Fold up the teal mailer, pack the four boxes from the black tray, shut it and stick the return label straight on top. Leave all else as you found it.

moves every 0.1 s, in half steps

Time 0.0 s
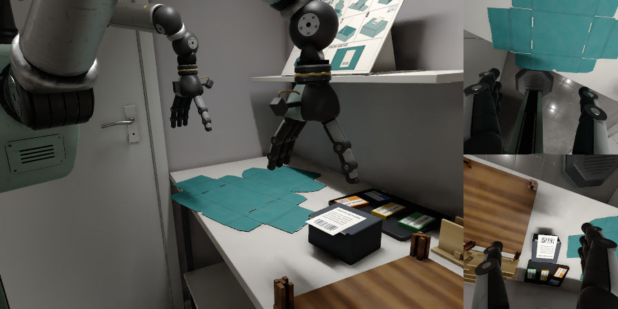C515 R534545380499600499431500573126t500425645i523574647m500574647r477574647e477453334 L468538482500600499569499427126t500576645i523426647m500426647r477426647e397451506

R496498499 L496498501
R498494501 L496496501
R498486501e503488503 L498486499e503490497
R496474501e503476503 L498474499e504476499
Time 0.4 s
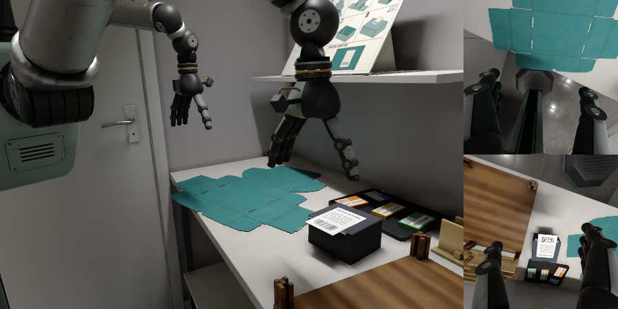C515 R534543380499600499431500573126t500425645i523574647m500574647r477574647e477452334 L468536482500600499569499427126t500576645i523426647m500426647r477426647e397450506

R496462499e504466501 L496464499e504466499
R496454499e503460503 L496456499e503460497
R496446499e500454506 L496446501e500456494
R498450501e500456506 L496450501e503458495
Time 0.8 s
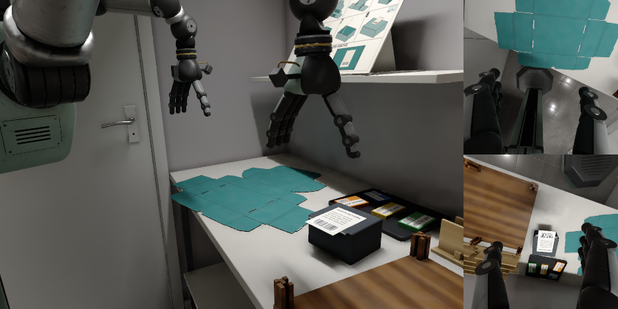C515 R534533380499600499431500573126t500425645i523574647m500574647r477574647e477443334 L468526482500600499569499427126t500576645i523426647m500426647r477426647e396440506

R498458501e503460503 L496458499e503462497
R498460501e505462503 L498460499e506462498
R496458499e503460503 L498460501e506462498
R496456499e503460503 L498458501e503460497
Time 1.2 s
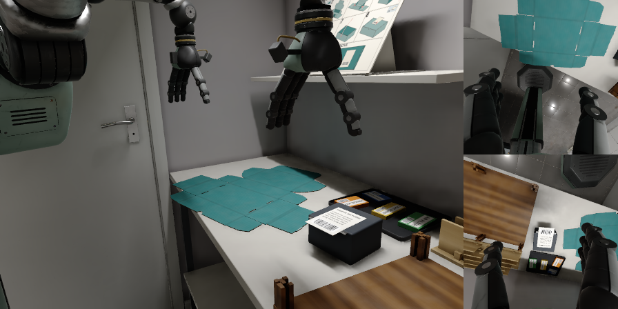C515 R534524380499600499431500573126t500425645i523574647m500574647r477574647e477434334 L468517482500600499569500427126t500576645i523426647m500426647r477426647e396432506

R496456499e503460503 L496458499e503460497
R496456501e503460503 L496458499e504462499
R496456501e503458503 L496456499e504460499
R498458499e503458503 L496458501e504460499
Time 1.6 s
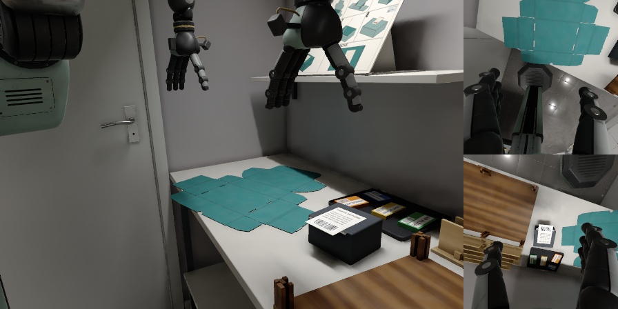C515 R534514380499600499431500573126t500425645i523574647m500574647r477574647e477425334 L468508482500600499569499427126t500576645i523426647m500426647r477426647e396422506

R498458499e503458503 L496458501e503460497
R496456501e503460503 L496458499e503462497
R496460501e505462503 L496460499e503464497
R496460499e505462503 L496460501e504462499
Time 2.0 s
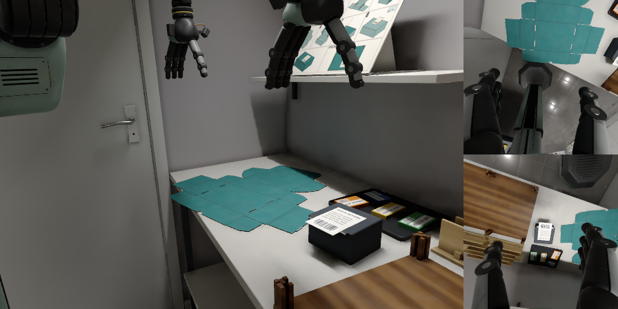C515 R534506380499600499431500573126t500425645i523574647m500574647r477574647e476416334 L468499482500600499569499427126t500576645i523426647m500426647r477426647e396413506

R496462499e505462503 L498464501e506464498
R498468501e507464502 L498470499e506466500
R496480499e507478502 L496480499e506478500
R496490499
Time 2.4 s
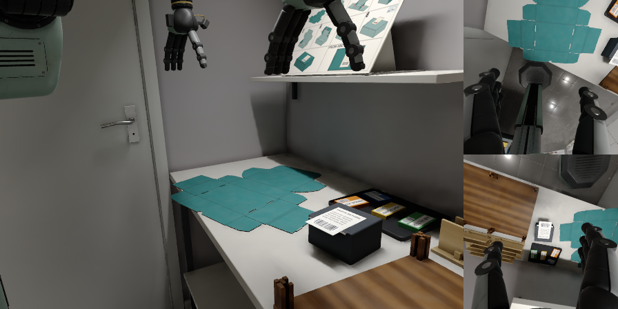C515 R533500380499600499431500573126t500425645i523574647m500574647r477574647e477409334 L468494482500600499569500427126t500576645i523426647m500426647r477426647e397406506

hold
hold
hold
hold
B500499499
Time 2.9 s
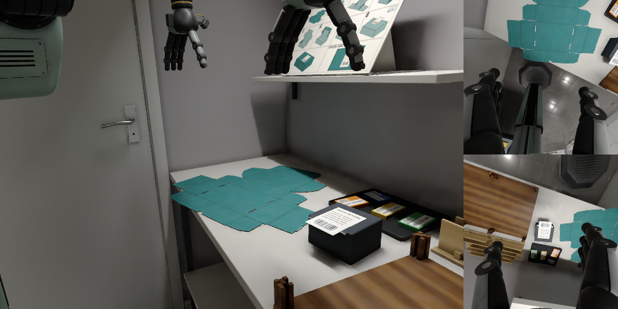C515 R534500380499600499431500573126t500425645i523574647m500574647r477574647e477409333 L468494482500600499569499427126t500576645i523426647m500426647r477426647e397406506

B499492493
B498480482
B498468472
B497458463
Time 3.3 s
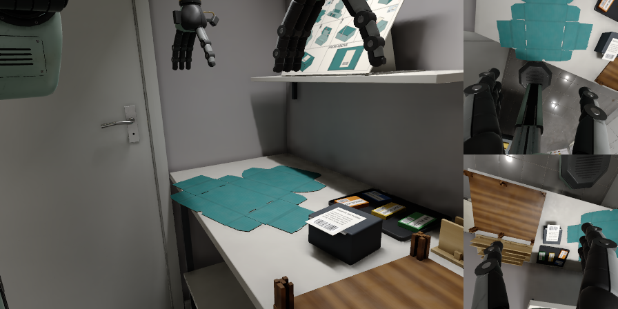C515 R537499363500600499436501577126t500425645i523574647m500574647r477574647e478409322 L478494469500600498564499423126t500576645i523426647m500426647r477426647e407406499

B495453459
B495450457
B496453459
B496462466
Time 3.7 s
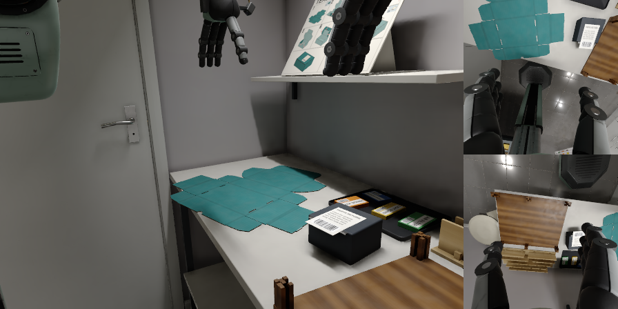C515 R543501323499600500446499584126t500425645i523574647m500574647r477574647e479409293 L498494435499600500554500416126t500576645i523426647m500426647r477426647e430406477

B497471473
B499484485
hold
hold
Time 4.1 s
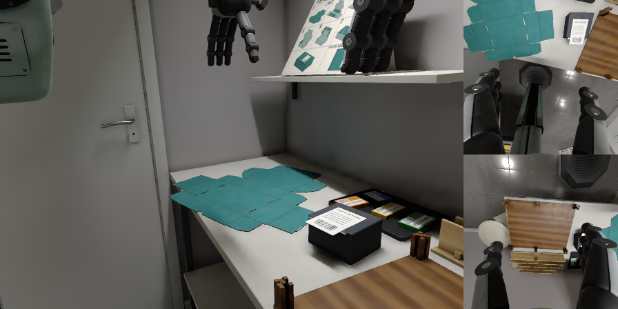C515 R543500313499600500449500586126t500425645i523574647m500574647r477574647e477409281 L502494427499600499550500414126t500576645i523426647m500426647r477426647e438406468

hold
hold
hold
hold
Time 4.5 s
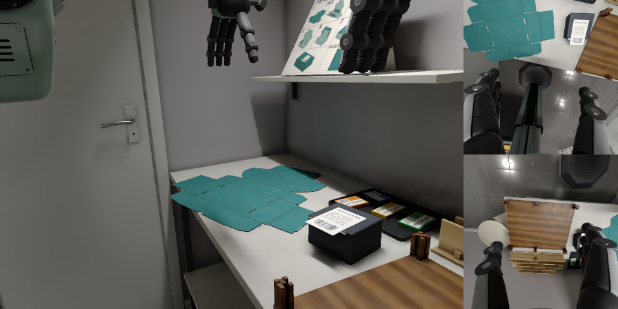C515 R543500313499600500449500586126t500425645i523574647m500574647r477574647e477409281 L502494427500600499550500414126t500576645i523426647m500426647r477426647e438406467

hold
hold
hold
hold
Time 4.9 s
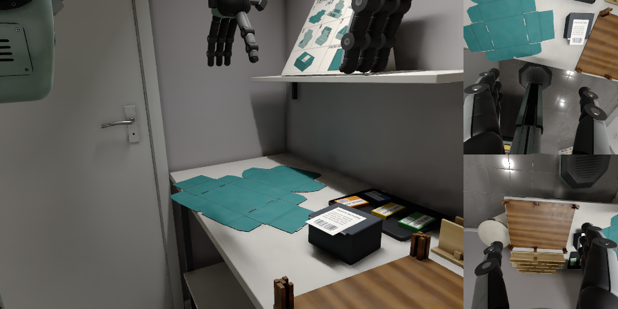C515 R543500313499600500449500586126t500425645i523574647m500574647r477574647e477409281 L502494428500600499550499414126t500576645i523426647m500426647r477426647e438406467

hold
R498502494502504499500
R497504490504508501500
R494508487509514502500
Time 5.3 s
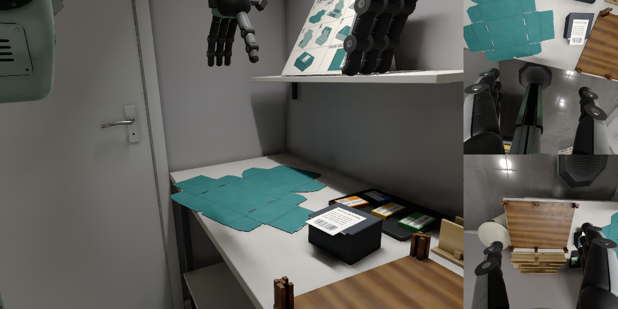C515 R543501312499600502453498588126t500425645i523574647m500574647r477574647e477410280 L502494427500600499550500414126t500576645i523426647m500426647r477426647e438406467

R494514485513518502500
R494522485516524506500
R491528484519528507500
R490538486521532508500
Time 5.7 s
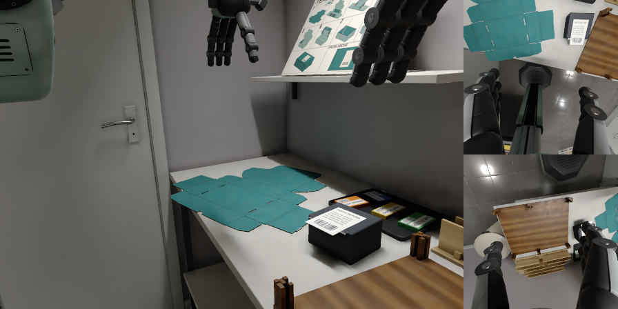C515 R542506309496599514468486594126t500425645i523574647m500574647r477574647e475418272 L502494428500600499550499414126t500576645i523426647m500426647r477426647e438406467

R490544495522534512500
R489552505523534516500e509574468
R490558517526534519500e511588468
R491564532527532521500e518592476
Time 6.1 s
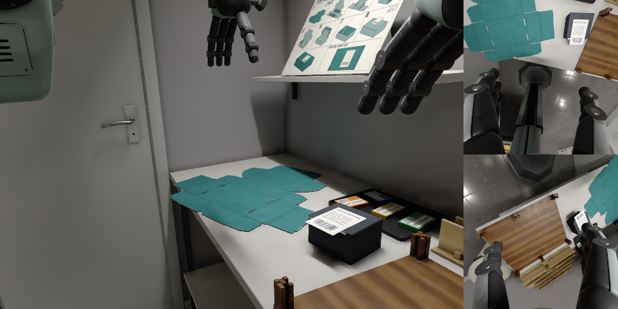C515 R540519311490593536500464593126t500425645i523574647m500574647r477574647e476434264 L502494427500600499550499414126t500576645i523426647m500426647r477426647e438406467

R490566545528530525500e523594485
R491566561527526528500e533596499
R491562578523522529500e540594509
R491556590521518529500e545590520
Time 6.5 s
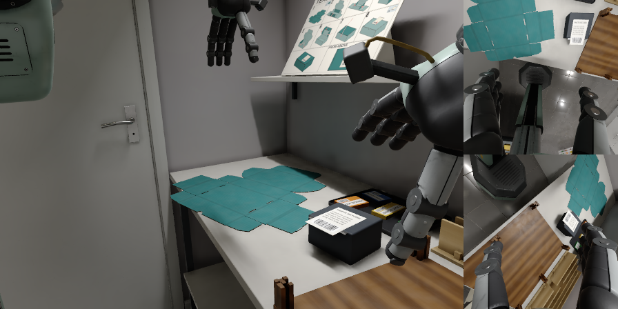C515 R539533326480581556526450582126t500425645i523574647m500574647r477574647e482454263 L502494427500600499550499414126t500576645i523426647m500426647r477426647e438406467

R492546600517514530500e551582533
R491538605513510530500e556574542
R490530607510506528500e556562550
R490520607507502525500e558546556
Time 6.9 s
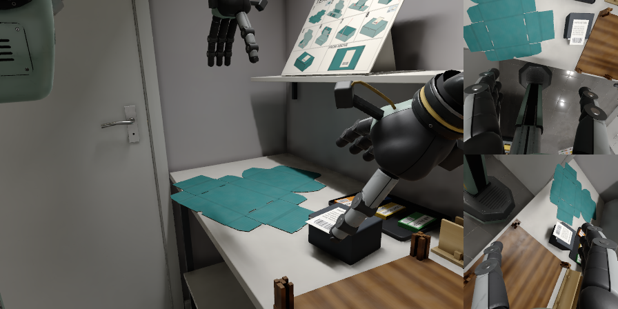C515 R538542349467569565543450575126t500425645i523574647m500574647r477574647e493469271 L502494428500600499550500414126t500576645i523426647m500426647r477426647e438406468

R491512605503500524500e558534564
R492504594499498519500e554524563
R491500584496496516500e548514563
R490496574496496514500e540506559
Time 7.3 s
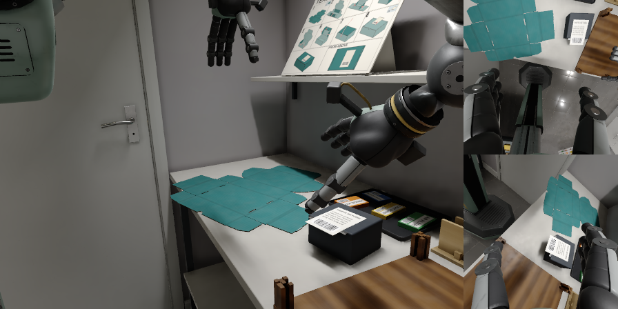C515 R537543367457564563548457576126t500425645i523574647m500574647r477574647e504474285 L502494428500600499550500414126t500576645i523426647m500426647r477426647e438406467

R492492565495496512500e535500556 L496498499
R492492552494498508500e532498547
R494492543493498506500e525496543
R494494531495498504500e516496533
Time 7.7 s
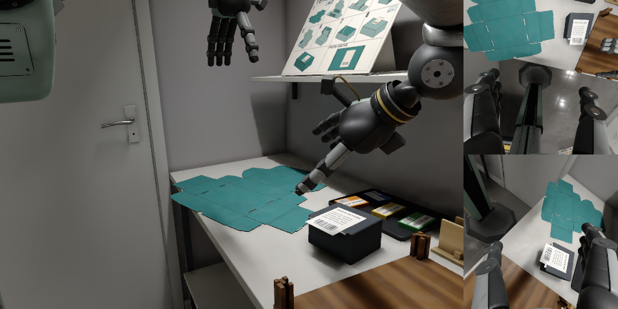C515 R536542380450564559549464580126t500425645i523574647m500574647r477574647e511474294 L502494427500600499550499414126t500576645i523426647m500426647r477426647e438406467

R495494520e515498523
R496496509e510496512
Re504502507
R496498501500500500500
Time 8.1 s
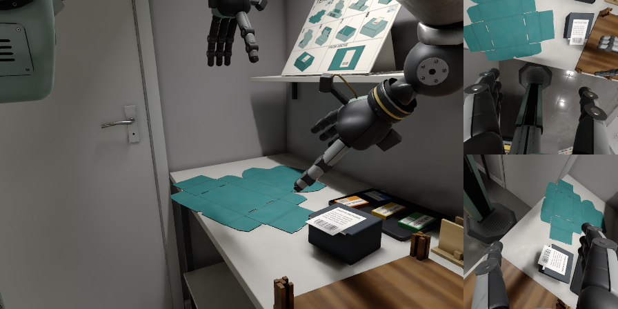C515 R536541382450564559549465580126t500425645i523574647m500574647r477574647e512473297 L502494427500600499550500414126t500576645i523426647m500426647r477426647e438406467

hold
hold
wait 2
R494496500
R492494500
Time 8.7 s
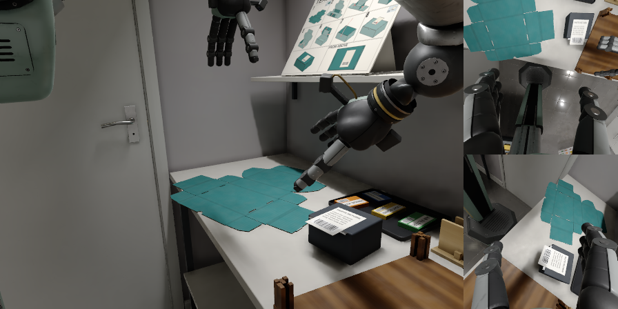C515 R535541382450564558549465580126t500425645i523574647m500574647r477574647e512474297 L502494427500600499550499414126t500576645i523426647m500426647r477426647e438406467

R494496500
hold
hold
R503516539504498491500t500501500i500499500m500499500r500499500 L495510518495484497500t500499500i500501500m500501500r500501500
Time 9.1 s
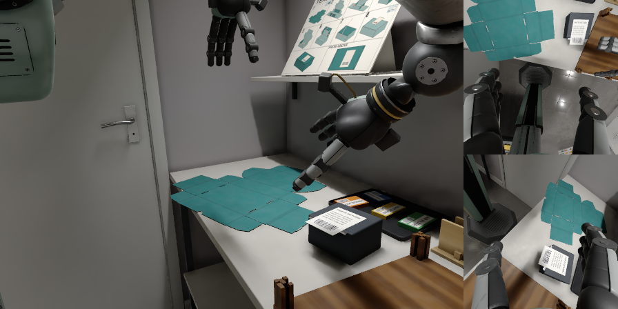C515 R535541383451564559549465580126t500425645i523574647m500574647r477574647e512474296 L502494428500600499552499414126t500576645i523426647m500426647r477426647e438406467

R510532576507496481500t500504500i500496500m500496500r500496500 L491522534492470494500t500495500i500505500m500505500r500505500
R512538592508496477500t500508500i500492500m500492500r500492500 L490528545490464493500t500492500i500508500m500508500r500508500
R512536590510498476500t500510500i500490500m500490500r500490500 L492528544490464493500t500490500i500510500m500510500r500510500
R511538586510498476500t500510500i500490500m500490500r500490500 L493526540490464493500t500490500i500510500m500510500r500510500
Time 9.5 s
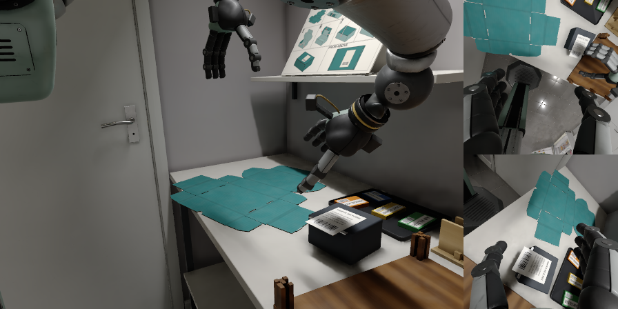C515 R539551402459568561539452579113t500433645i523564647m500564647r477564647e515479305 L501500437506599492573490432113t500567645i523436647m500436647r477436647e435412481

R512538584510498476500t500508500i500490500m500490500r500490500 L492526536491464492500t500494501i500499500m500499500r500499500
R512538584510498476500t500507499i500489499m500489499r500489499 L492526536492464494500t500492502i500503501m500503501r500503501
R513538586510498476500t500506499i500489499m500489499r500489499e508522556 L490526538490464495500t500503500i500502500m500502500r500502500
R513538588510498476500t500506500i500489500m500489500r500489500 L491528540490464493500t500500499
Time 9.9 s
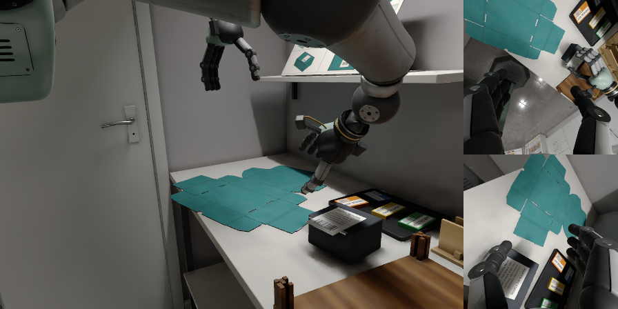C515 R543559421469569566528441576092t500442645i523551646m500551646r477551646e518485317 L501506445514598487588482456105t500563646i523439647m500439647r477439647e430419493

R513538588510498476500t500507499i500495500m500495500r500495500 L491526540490464493500t500499498i500503499m500503499r500503499
R511540586510496476500t500508499i500494500m500494500r500494500 L490526538490464493500
R510538585510496476500t500509500i500495500m500495500r500495500 L490526538491464492500t500498500i500501500m500501500r500501500
R513538586510498476500t500504500i500499500m500499500r500499500 L490528538491464492500t500488502i500506501m500506501r500506501
